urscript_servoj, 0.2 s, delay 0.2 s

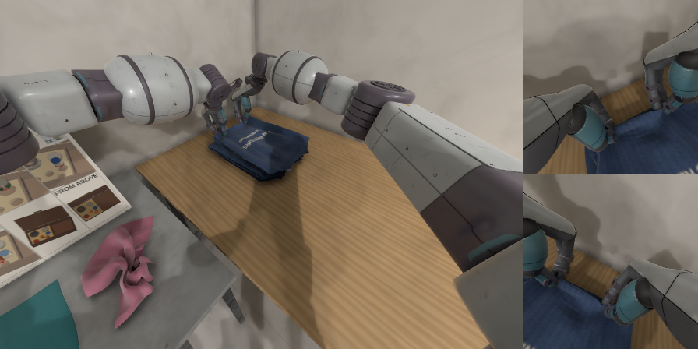R joints 121 28 -81 48 96 -63 -13, 1015 -212 73, -16 5 -99, 85 52 -11, 0, tips 20 46 153, 34 62 154, 5 67 154. L joints 131 11 -103 71 67 -71 100, 945 -97 73, 1 -23 -97, -87 -48 10, 0, tips 20 -47 153, 25 -67 155, 6 -69 153. Torso joints 294. Base. Head -20 44. Camera 251 -28 467, 68 -25 -70, -34 -94 0
servoj([2.1078, 0.4973, -1.4142, 0.8298, 1.6783, -1.1073, -0.2248]) # right
rq_move(255) # right
set_thumb([0.020, 0.046, 0.153]) # right
set_index([0.034, 0.062, 0.154]) # right
set_middle([0.005, 0.067, 0.154]) # right
servoj([2.2938, 0.1943, -1.7995, 1.2365, 1.1670, -1.2393, 1.7437]) # left
rq_move(254) # left
set_thumb([0.020, -0.047, 0.153]) # left
set_index([0.025, -0.067, 0.155]) # left
set_middle([0.006, -0.069, 0.153]) # left
set_torso([0.294])
set_base([0.000, 0.000, 0.0000])
set_head([-0.3491, 0.7694])

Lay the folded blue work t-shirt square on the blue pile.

servoj([2.1108, 0.4766, -1.4152, 0.7995, 1.6786, -1.1202, -0.2318]) # right
set_thumb([0.025, 0.076, 0.141]) # right
set_index([0.029, 0.046, 0.146]) # right
set_middle([0.007, 0.058, 0.150]) # right
servoj([2.2918, 0.1957, -1.7962, 1.2249, 1.1752, -1.2411, 1.7261]) # left
set_thumb([0.025, -0.075, 0.141]) # left
set_index([0.029, -0.047, 0.146]) # left
set_middle([0.007, -0.064, 0.151]) # left
set_head([-0.3501, 0.7689])
